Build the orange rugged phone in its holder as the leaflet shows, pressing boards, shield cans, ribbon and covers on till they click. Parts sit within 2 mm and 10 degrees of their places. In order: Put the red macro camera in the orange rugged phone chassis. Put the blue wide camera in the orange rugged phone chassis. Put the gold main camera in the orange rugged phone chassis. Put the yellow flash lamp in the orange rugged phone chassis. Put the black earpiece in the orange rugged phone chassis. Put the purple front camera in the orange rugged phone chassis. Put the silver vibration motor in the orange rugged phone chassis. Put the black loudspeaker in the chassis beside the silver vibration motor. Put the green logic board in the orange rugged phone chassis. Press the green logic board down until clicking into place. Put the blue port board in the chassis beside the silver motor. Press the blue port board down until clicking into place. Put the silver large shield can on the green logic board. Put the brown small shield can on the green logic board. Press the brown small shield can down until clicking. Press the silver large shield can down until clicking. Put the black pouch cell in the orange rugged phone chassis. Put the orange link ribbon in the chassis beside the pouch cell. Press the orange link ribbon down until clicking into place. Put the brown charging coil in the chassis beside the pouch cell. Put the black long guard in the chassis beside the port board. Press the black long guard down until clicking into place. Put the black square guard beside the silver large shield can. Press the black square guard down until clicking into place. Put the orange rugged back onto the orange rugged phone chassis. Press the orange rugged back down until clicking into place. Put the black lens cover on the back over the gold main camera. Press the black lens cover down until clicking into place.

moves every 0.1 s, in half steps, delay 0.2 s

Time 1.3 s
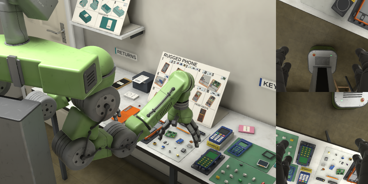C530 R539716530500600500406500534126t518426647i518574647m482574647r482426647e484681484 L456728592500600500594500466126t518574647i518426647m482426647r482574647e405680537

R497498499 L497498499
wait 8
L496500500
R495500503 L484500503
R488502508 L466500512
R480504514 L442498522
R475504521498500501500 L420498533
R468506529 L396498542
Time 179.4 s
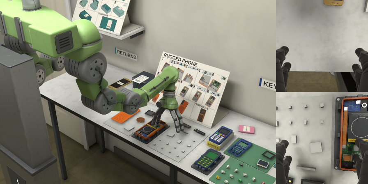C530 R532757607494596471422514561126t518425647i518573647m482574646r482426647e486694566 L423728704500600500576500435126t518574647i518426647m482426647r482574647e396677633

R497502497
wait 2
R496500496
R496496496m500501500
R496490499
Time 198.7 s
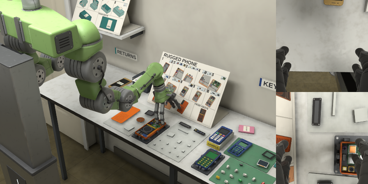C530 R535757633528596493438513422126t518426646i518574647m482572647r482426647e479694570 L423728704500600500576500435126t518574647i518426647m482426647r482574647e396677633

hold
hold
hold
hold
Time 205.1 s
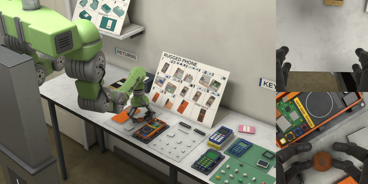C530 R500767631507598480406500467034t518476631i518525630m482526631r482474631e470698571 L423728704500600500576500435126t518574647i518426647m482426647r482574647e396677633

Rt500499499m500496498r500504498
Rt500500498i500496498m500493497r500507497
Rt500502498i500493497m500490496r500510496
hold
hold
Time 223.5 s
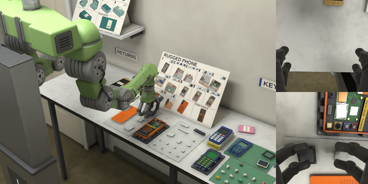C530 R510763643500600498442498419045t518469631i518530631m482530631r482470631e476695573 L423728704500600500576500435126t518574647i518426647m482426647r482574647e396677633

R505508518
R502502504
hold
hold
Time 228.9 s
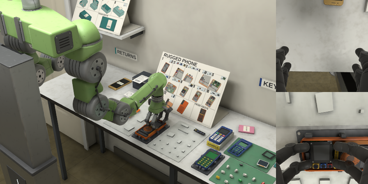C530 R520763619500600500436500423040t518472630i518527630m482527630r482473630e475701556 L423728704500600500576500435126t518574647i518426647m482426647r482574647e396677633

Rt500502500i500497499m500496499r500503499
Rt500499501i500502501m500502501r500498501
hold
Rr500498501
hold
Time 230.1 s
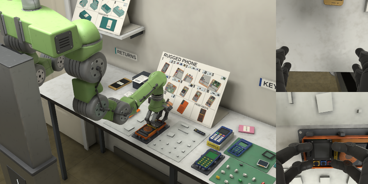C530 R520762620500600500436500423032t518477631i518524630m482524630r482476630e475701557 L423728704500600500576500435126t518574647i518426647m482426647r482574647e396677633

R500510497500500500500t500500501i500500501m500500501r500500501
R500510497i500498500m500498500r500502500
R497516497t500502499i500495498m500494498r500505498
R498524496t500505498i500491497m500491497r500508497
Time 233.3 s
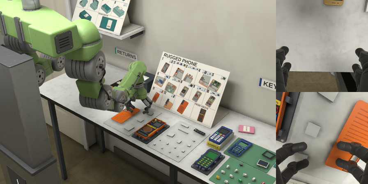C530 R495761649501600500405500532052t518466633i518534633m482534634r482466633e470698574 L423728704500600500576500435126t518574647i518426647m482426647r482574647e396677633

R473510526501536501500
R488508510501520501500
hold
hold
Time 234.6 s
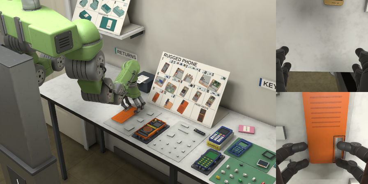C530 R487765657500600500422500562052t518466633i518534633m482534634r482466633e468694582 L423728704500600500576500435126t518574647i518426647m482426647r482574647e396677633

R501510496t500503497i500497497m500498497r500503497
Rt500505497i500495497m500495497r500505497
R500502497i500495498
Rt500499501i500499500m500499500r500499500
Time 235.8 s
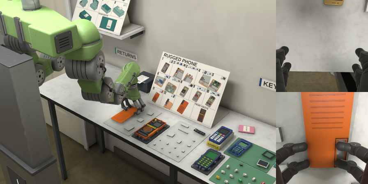C530 R487768657500600500422500563049t518468632i518532631m482532631r482468631e469694582 L423728704500600500576500435126t518574647i518426647m482426647r482574647e396677633

R522468474
R537476458
R550488443500502500500
R565498424
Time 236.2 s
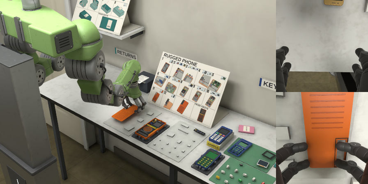C530 R489763655500600501422499562048t518468632i518532631m482532631r482468631e469696580 L423728704500600500576500435126t518574647i518426647m482426647r482574647e396677633

R576500412500502500500
R585500407
R582500409499502499500
R572500420
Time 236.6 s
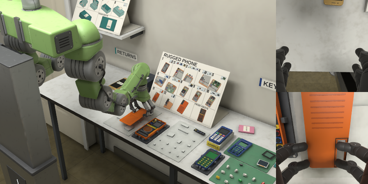C530 R502761641500600501423499563048t518468632i518532631m482532631r482468631e472701569 L423728704500600500576500435126t518574647i518426647m482426647r482574647e396677633

R560498433499502499500
R542498452
R527496468
R514498483
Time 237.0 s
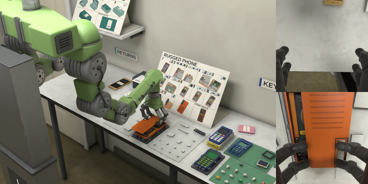C530 R517762624500600501423499564048t518468632i518532631m482532631r482468631e475704559 L423728704500600500576500435126t518574647i518426647m482426647r482574647e396677633

hold
hold
R499500499500502500500
hold
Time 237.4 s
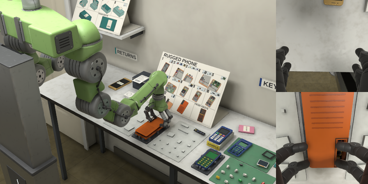C530 R521761620500600501423499564048t518468632i518532631m482532631r482468631e476704557 L423728704500600500576500435126t518574647i518426647m482426647r482574647e396677633

R500498497
hold
hold
R499504499499500501500
R499510499
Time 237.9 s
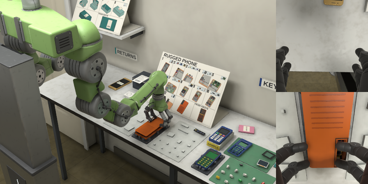C530 R521761620500600501424499565048t518468632i518532631m482532631r482468631e476704557 L423728704500600500576500435126t518574647i518426647m482426647r482574647e396677633

R499510499
R499508499t500513495i500481493m500481493r500519493
Rt500505498i500493498m500493498r500507498
R500498497t500499501i500500501m500500501r500500501
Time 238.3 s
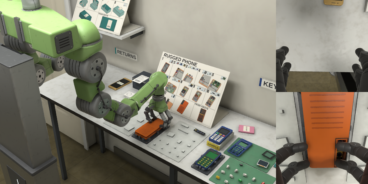C530 R521763620499600500424499565048t518468632i518532631m482532631r482468631e476704558 L423728704500600500576500435126t518574647i518426647m482426647r482574647e396677633

R500492497i500501502m500501502r500499502
R500488497t500502499i500497499m500497499r500503499
R499482499t500509496i500487495m500487495r500513495
R499482499t500515494i500478490m500478490r500521490
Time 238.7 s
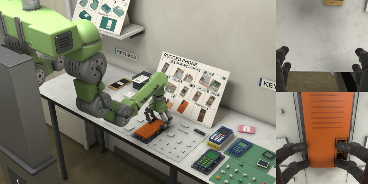C530 R521763620499600500424499565049t518467633i518532632m482532632r482468632e476704558 L423728704500600500576500435126t518574647i518426647m482426647r482574647e396677633

R500488497t500498500i500503500m500503500r500497500
Rr500489503
Rt500491502
hold
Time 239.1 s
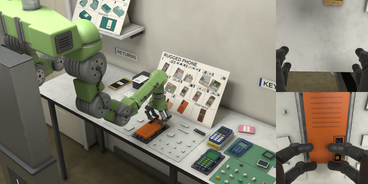C530 R521760620499600500424499565025t518477629i518518626m482518626r482482627e476704558 L423728704500600500576500435126t518574647i518426647m482426647r482574647e396677633

R499498499
hold
hold
hold
R500494497
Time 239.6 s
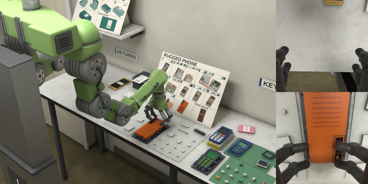C530 R521760620499600500424499565047t519468631i518531631m482531631r482469631e476704558 L423728704500600500576500435126t518574647i518426647m482426647r482574647e396677633

R498490496
R490492490
R481498482
R465506470
R455512463
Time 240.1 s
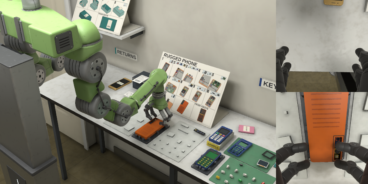C530 R520759620499600500424499565047t519468631i518531631m482531631r482469631e476704557 L423728704500600500576500435126t518574647i518426647m482426647r482574647e396677633

R458518466
R471518476
R485516486499500499500
R494514495
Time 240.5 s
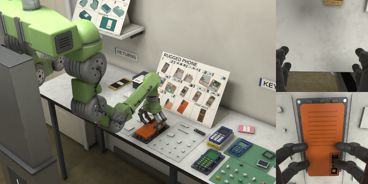C530 R513761613500600500424500565047t519468631i518531631m482531631r482469631e470707550 L423728704500600500576500435126t518574647i518426647m482426647r482574647e396677633

R499512499500500500500
R500512497
R501518496
R500526497m500502501
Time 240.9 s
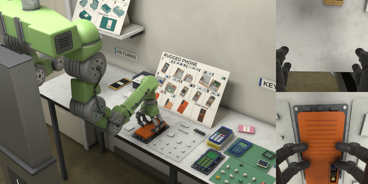C530 R511764612500600500424500565047t519468631i518531630m482530630r482469630e468708548 L423728704500600500576500435126t518574647i518426647m482426647r482574647e396677633

R500532497m500502502
R501538496
R501538496t500501502i500501503
R501534496m500502504r500501502
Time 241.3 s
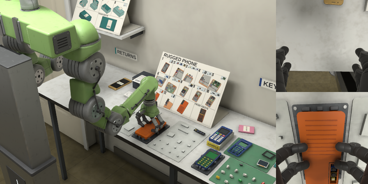C530 R511764612501600501424500565047t519468629i518531629m482530628r482468629e468708548 L423728704500600500576500435126t518574647i518426647m482426647r482574647e396677633

R501522496r500501503
R501510496t500501503i500501504m500503505
R501496496
R500484497i500501503r500500502
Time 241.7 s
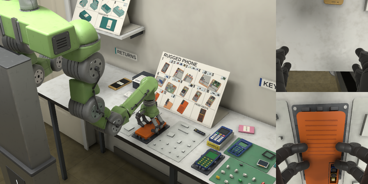C530 R511764612501600501424500565047t519468630i518531629m482530629r482469629e468708548 L423728704500600500576500435126t518574647i518426647m482426647r482574647e396677633

R500484497m500503503
Rt500500499i500499499m500501500r500500499
Ri500499498m500499498
R499496499
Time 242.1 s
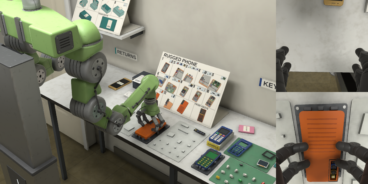C530 R511762612500600500424500565047t519469632i518532633m482533633r482469632e468708548 L424728705500600500576500435126t518574647i518426647m482426647r482574647e396677633

Rm500499498
hold
hold
R515500495500488500500t500504500i500494500m500495500r500506500
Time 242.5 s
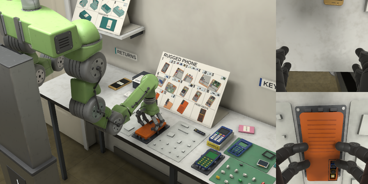C530 R511761612500600500424500565046t519469631i518531631m482532631r482469631e468708548 L423728704500600500576500435126t518574647i518426647m482426647r482574647e396677633

R535498495500474500500t500509500i500488500m500490500r500511500
R562498492500458500500t500506500m500488500r500511500
R582498492500444500500t500504500i500495500m500495500r500505500
R597500490500434500500i500497500m500495500r500503500
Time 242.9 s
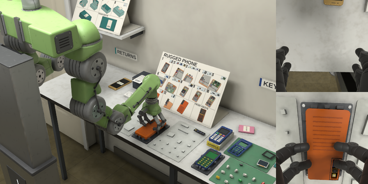C530 R514762612500600500419500558037t519473631i518526631m482527631r482474631e470707549 L423728704500600500576500435126t518574647i518426647m482426647r482574647e396677633

R604500488500428500500
R607498488500424500500t500503500m500498500
R607498488501424499500t500500499
R607498488501424499500t500502499i500495498m500496498r500505498
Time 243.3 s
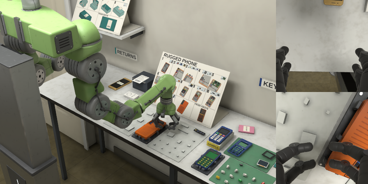C530 R533762610499600499402499517027t519477631i518520631m482520631r482480631e480703555 L423728704500600500576500435126t518574647i518426647m482426647r482574647e396677633

R607498488501424499500t500502500i500499500m500499500r500501500
R600500489501428499500t500502500i500498499m500498499r500502499
R590504491500436497500t500502501i500502501m500502501r500498501
R570510492500450497500t500501500
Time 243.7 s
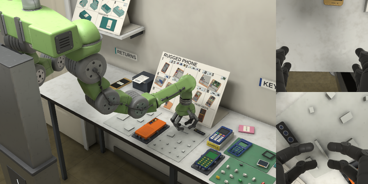C530 R556762608498600499407498463022t519479630i518517630m482517630r482483630e496694561 L423728704500600500576500435126t518574647i518426647m482426647r482574647e396677633

R548512496500466497500
R523508496501482499500i500501500
hold
hold
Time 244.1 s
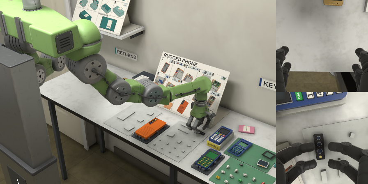C530 R571764607499600499427498432021t519481630i518518631m482519631r482482631e509683565 L424728704500600500576500435126t518574647i518426647m482426647r482574647e396677633

R496498499499500499500
hold
R499498499500500500500
R497500497
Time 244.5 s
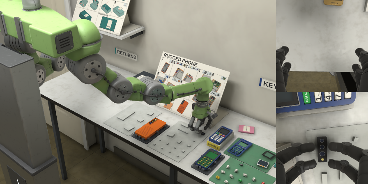C530 R572764607499600499428499430022t519481630i518519631m482519631r482481631e510682565 L423728704500600500576500435126t518574647i518426647m482426647r482574647e396677633

hold
hold
hold
R496496499
R494496497
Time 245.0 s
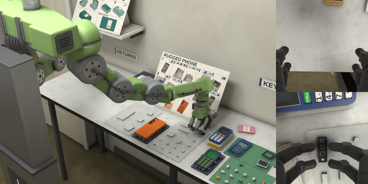C530 R572764607499600499429499430022t519481630i518519631m482519631r482481631e510682566 L424728704500600500576500435126t518574647i518426647m482426647r482574647e396677633

hold
hold
hold
R499508499500500497500
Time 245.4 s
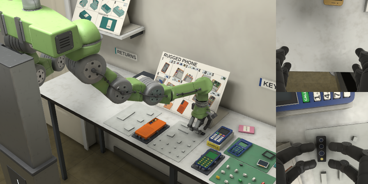C530 R572764607499600499429499430022t519481630i518519631m482519631r482481631e510683565 L424728704500600500576500435126t518574647i518426647m482426647r482574647e396677633

R497518497
R497518497
R499510499t500503500i500497500m500497500r500503500
Rt500505500i500495500m500495500r500505500
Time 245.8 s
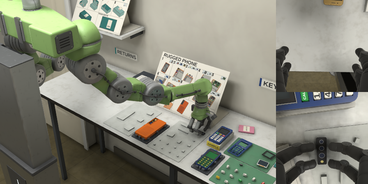C530 R572767607500600499429499430022t519481630i518519631m482519631r482481631e510683565 L424728704500600500576500435126t518574647i518426647m482426647r482574647e396677633

Ri500495500m500495500r500505500
Rt500504500i500495500m500495500r500505500
Rt500499500i500499499m500499499r500501499
Rt500501498i500495497m500496497r500505497
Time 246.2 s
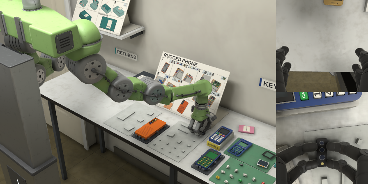C530 R572768607500600499428499430015t519485631i518515631m482515631r482485631e510683566 L424728704500600500576500435126t518574647i518426647m482426647r482574647e396677633

Rt500503497i500492495m500492495r500508495
R497498497t500505497i500492496m500491496r500509495
hold
hold
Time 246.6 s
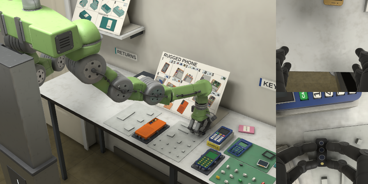C530 R572768607500600499429499430014t519484630i518515631m482515631r482485631e510683566 L424728704500600500576500435126t518574647i518426647m482426647r482574647e396677633

R497488497
R496480499
R483470503501510499500
R464466510501524499500
